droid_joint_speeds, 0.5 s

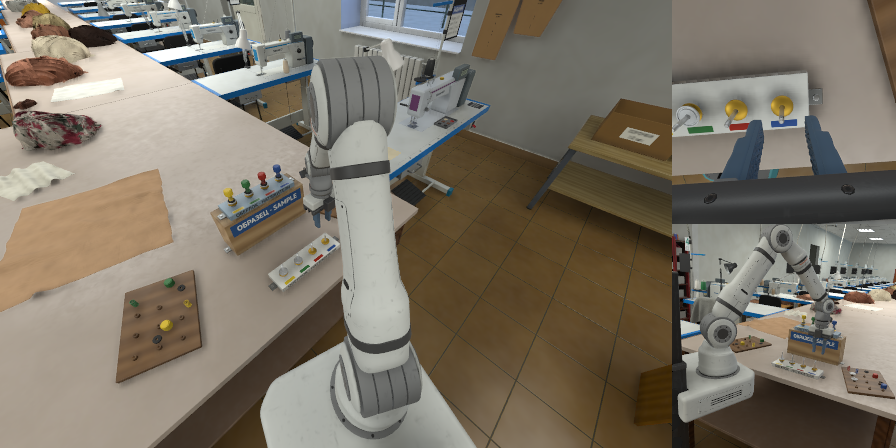R joints 14 28 111 0 41 -32, 535 -117 127, 0 0 -100, 30 -95 0, 36. Torso joints 488. Base. Camera -5 113 730, 61 -32 -73, -46 -89 0

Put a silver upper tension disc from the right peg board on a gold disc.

[0.32, 0.35, -0.54, 0.00, 0.19, -0.32, 0.67, 0.000, 0.000, 0.000, 0.000]
